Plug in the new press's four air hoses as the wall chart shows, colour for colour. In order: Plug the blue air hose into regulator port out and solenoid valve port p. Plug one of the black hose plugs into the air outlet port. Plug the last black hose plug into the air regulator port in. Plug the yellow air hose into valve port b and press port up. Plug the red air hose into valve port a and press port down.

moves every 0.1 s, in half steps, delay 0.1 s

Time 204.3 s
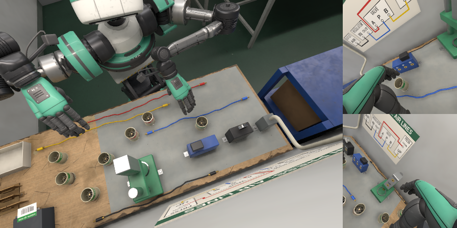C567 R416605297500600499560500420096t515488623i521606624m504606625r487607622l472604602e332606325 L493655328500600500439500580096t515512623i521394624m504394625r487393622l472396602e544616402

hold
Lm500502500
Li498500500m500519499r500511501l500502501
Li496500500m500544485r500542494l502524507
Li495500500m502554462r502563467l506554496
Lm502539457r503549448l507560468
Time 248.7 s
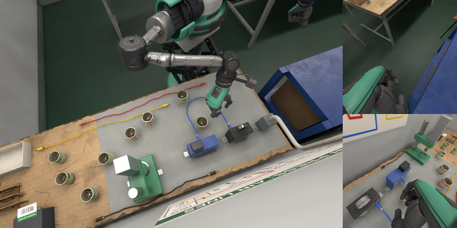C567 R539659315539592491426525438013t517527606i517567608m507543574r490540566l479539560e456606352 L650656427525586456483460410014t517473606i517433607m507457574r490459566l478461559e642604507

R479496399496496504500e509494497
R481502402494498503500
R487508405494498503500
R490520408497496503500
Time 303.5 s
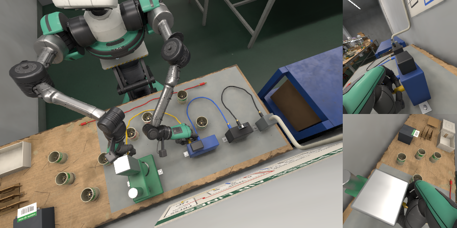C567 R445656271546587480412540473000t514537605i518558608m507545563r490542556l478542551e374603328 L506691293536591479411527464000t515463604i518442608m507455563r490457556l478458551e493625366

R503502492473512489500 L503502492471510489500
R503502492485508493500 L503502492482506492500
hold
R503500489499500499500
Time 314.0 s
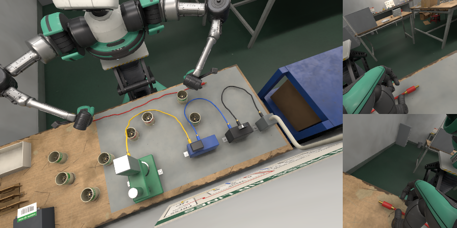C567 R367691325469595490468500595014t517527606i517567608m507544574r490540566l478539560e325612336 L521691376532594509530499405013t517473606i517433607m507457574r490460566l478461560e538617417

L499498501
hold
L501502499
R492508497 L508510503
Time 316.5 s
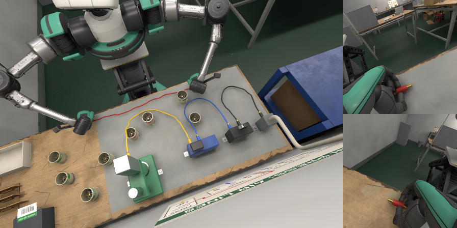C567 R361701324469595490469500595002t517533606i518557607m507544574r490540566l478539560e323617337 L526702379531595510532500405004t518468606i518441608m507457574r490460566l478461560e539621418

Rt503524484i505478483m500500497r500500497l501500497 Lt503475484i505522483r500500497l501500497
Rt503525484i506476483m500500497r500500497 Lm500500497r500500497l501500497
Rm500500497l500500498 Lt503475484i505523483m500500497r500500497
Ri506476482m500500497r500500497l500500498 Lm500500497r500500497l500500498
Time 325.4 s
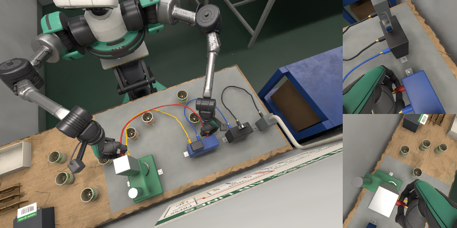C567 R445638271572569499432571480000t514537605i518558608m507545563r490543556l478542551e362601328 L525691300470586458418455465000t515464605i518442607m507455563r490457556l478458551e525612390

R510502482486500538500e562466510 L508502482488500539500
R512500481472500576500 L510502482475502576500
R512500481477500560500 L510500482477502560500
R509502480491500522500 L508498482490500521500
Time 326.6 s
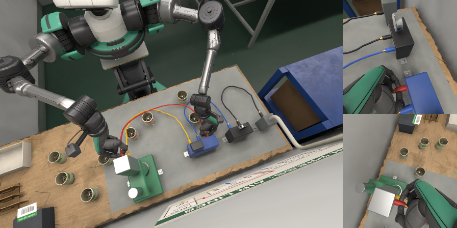C567 R445638271568568473427565478000t514537605i518559609m507545563r490543556l478542551e358597329 L525691299474575439422446467000t515464605i518442608m507455563r490457556l478458551e530612397

R503502489
L503498489499500499500
hold
hold
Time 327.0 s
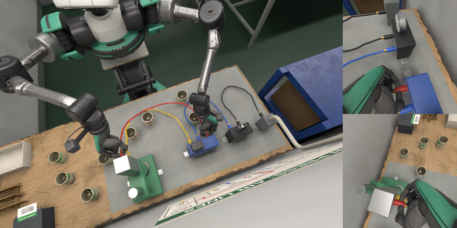C567 R445638271569567470427565478000t514537605i518559609m507545563r490543556l478542551e358597329 L525691299475574438423446467000t515464605i518442608m507455563r490457556l478458551e530612398

hold
hold
hold
hold
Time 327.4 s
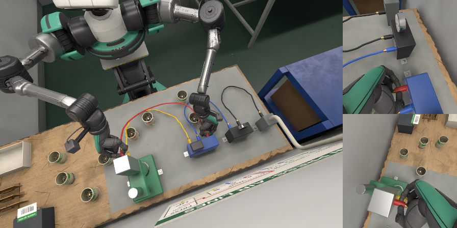C567 R445638271569567471427565478000t514537605i518559609m507545563r490543556l478542551e358597329 L525691299475574438423446467000t515464605i518442608m507455563r490457556l478458551e530612398

R503502492t504517490i504480487 L503500492
R502500493t501505497i501493497 L502500493t505483490i504518487m500501503r500501502l500500501
R502500496t500499500i500501500 L502500496t503498498i501503496m500501506r500502506l501502505
R501500499t500499500 L500500497t502509501i499492499m499501509r501504507l500501505
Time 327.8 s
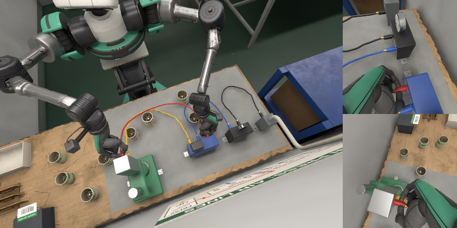C567 R445638271569567470427565478000t514536605i518559609m507545563r490543556l478542551e357596329 L525691299475574438423446467000t515464605i518442608m507455563r490457556l478458551e530612398

R501498499t500498500i500502500 L501500499t502510502i499491500r500501507l500501504
R497496500i500502500 L503498503t501510502i499491500m500500505r500500504l500501503
R487488504t501494501i499506499m500499502r500499502l500499501 L507488510t500503501i499497501r500499504l500500504
R474480511t502492501i499507499m500499506r500498504l500498504 L509474519m500500502l501500504
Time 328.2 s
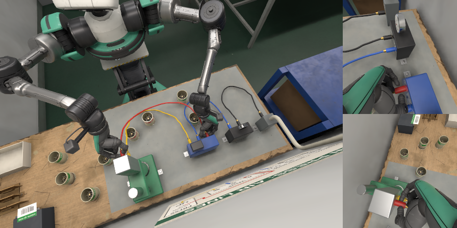C567 R445637270569566470427565478004t514534605i518562609m507545563r490543556l478542551e357596329 L525691299475574437423446467014t518473606i517433608m506456572r490460564l478460556e531612399

R457476524500496503500t502494500i499504499m500498507r500499503l501497504 L509458536501506499500i500501500r500500501
R441480537500494506500t502498500m500499507r500499506l501499505 L506448552503510497500l500501501
R427488545501490507500m499500505 L504444568506516494500l500501500
R418496547503488509500m499501504r500500504l501499503 L505446578509520495500
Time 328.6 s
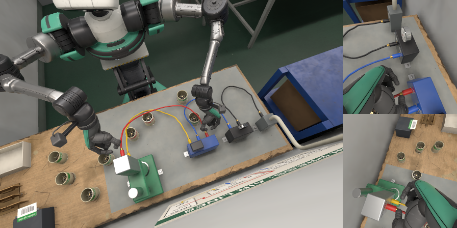C567 R437633275568567472427564476013t516527606i517567608m507543570r490541560l478539555e348595332 L527683306473575439421447470014t517474607i517432608m506456574r490460567l479461560e534609407

R409500534501486510500r500500502l500500502e420506529 L518454580510526493500e527512587
R403502517500484511500r500500502l500500502e423510532 L532460580512528492500e520524588
R401504503500484514500 L546468580513532490500e515526588
R398504494500482514500r500499501 L553470579512532489500e506524585
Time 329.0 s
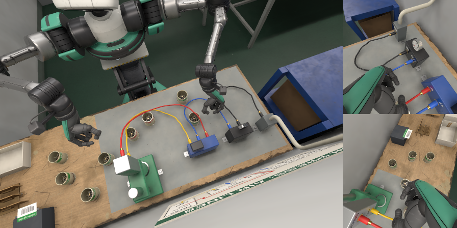C567 R418633282566572478426559469013t517527606i517567608m506543574r490541565l478539559e330596338 L530673323468580449414453481014t517474607i517432608m506456574r490460566l479461560e539611426

R397504493500482514500 L553474579512532489500
R397504496500482514500 L548476573512530489500
R398502494498482513500 L537480553509522492500
R398502494498482513500 L525488535507514496500
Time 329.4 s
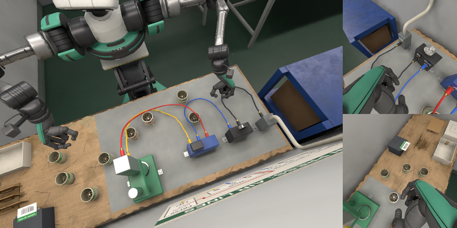C567 R396634282561578486425551459013t517527606i517567608m506543574r490540566l478539559e317602345 L541668340464586464408461498014t517474607i517432608m506456574r490460566l479461560e540617443

R397504493500484514500 L512494516504508499500
R400504493500484514500
R403504493497484514500
R410502495498484513500
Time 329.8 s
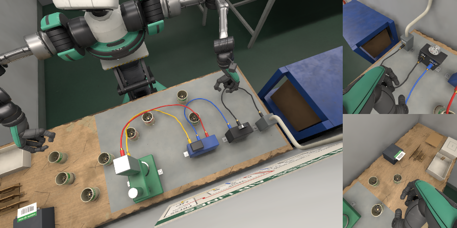C567 R373636281554584493426544449013t517527606i517567608m506543574r490540566l478539559e306609353 L544666345463588469407462503014t517474607i517432608m506456574r490460566l479461560e540619447

R431502497498488510500
R456500497498492507500
R480500499
R494500500 L500500500
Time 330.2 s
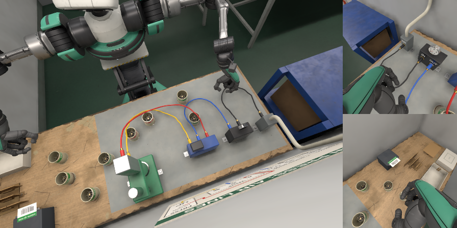C567 R358636280549587497428538441013t517527606i517567608m506543574r490540566l478539559e302614359 L544666345463588469407462503014t517474607i517432608m506456574r490460566l479461560e540619447

hold
hold
hold
hold
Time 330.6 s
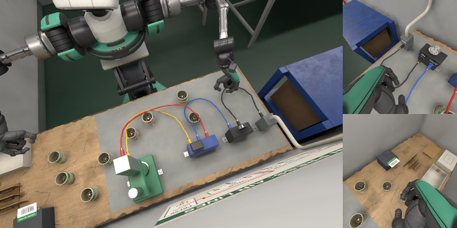C567 R357636280548587497428538441013t517527606i517567608m506543574r490540566l478539559e301614359 L544666345463588469407462503014t517474607i517432608m506456574r490460566l479461560e540619447

hold
hold
hold
hold
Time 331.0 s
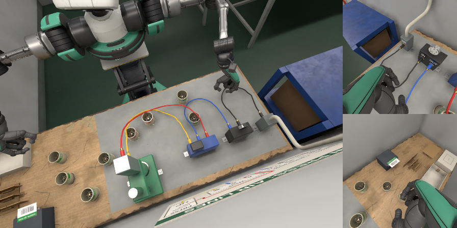C567 R357636280548587497428538441013t517527606i517567608m506543574r490540566l478539559e301614359 L544666345463588469407462503014t517474607i517432608m506456574r490460566l479461560e540619447

done
